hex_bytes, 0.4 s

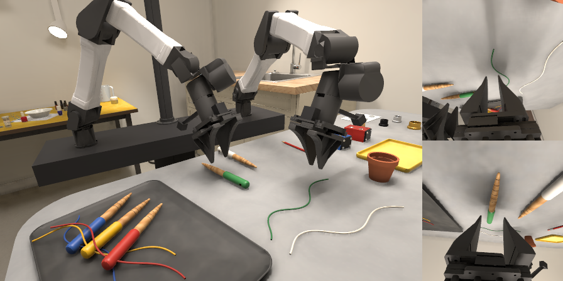R 1 257 581, 36 85 -40, 75 0 66, 47. L 232 257 510, -35 92 -20, 49 0 -87, 23. Camera 312, -2 34 94, 100 6 0

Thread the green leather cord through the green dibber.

86E7F494984881183F61082481196780580D7F0B25
